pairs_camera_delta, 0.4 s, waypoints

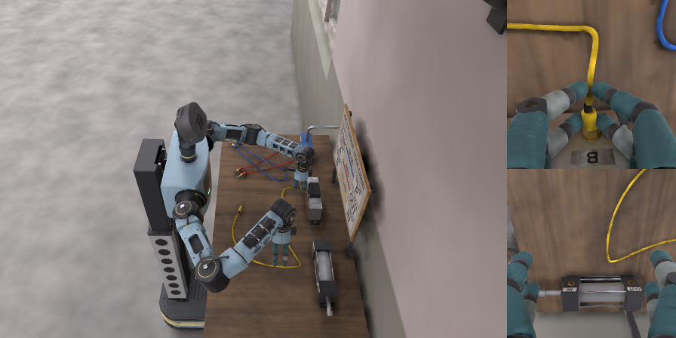R 96 293 1420, -1 70 72, 1 -72 70, 112, tips 19 -66 131, 19 66 131, -19 66 131, -19 -66 131. L 226 89 1906, -6 69 72, 11 -71 69, 2, tips 18 8 132, 19 -11 132, -19 -15 131, -19 11 130. Base. Camera 2342, 1 -69 -72

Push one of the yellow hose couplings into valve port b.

R: position x=-34 y=-33 z=+72 rotation rx=+0.0 ry=-8.1 rz=-8.4 grip=-30 thumb thumb_x=+0 thumb_y=+19 thumb_z=+0 index index_x=+0 index_y=-18 index_z=+0 middle middle_x=+0 middle_y=-18 middle_z=+0 ring ring_x=+0 ring_y=+18 ring_z=+0 | L: position x=-2 y=-5 z=-6 rotation rx=+0.0 ry=+0.0 rz=-0.1 grip=+29 thumb thumb_x=+0 thumb_y=+19 thumb_z=-1 index index_x=+0 index_y=-14 index_z=-1 middle middle_x=+0 middle_y=-11 middle_z=+0 ring ring_x=+0 ring_y=+15 ring_z=+1 | base forward=+0 left=+0 turn_left=+0.0
